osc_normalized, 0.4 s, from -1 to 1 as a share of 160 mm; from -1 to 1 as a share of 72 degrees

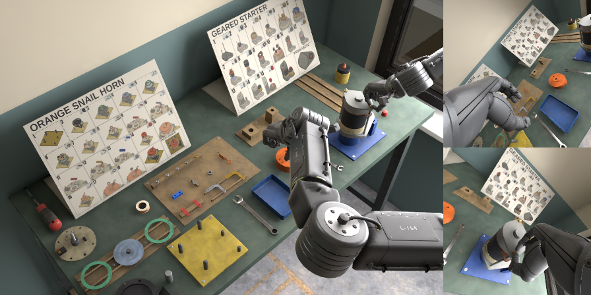R 527 -141 182, 0 -2 -100, 96 -26 1, 0, tips 14 30 90, 15 49 92, 5 38 53, -9 36 47, -18 35 43. L 532 239 272, 0 0 -100, -97 26 0, 37, tips 13 -14 105, 20 -64 105, 6 -64 106, -8 -34 55, -18 -32 50. Base. Camera 22 863 1164, 51 -43 -74, -66 -76 -1

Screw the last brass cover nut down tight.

[0.003, -0.003, -0.001, 0.001, 0.010, 0.299, 0.91, -0.007, -0.058, 0.018, -0.012, 0.063, 0.024, 0.000, 0.000, 0.000, 0.000, 0.000, 0.000, 0.000, 0.000, 0.000, 0.000, 0.000, 0.000, 0.000, 0.000, 0.000, 0.09, 0.000, 0.000, 0.000, 0.000, 0.000, 0.000, 0.000, 0.000, 0.000, 0.000, 0.000, 0.000, 0.000, 0.000, 0.000, 0.000, 0.000, 0.000]
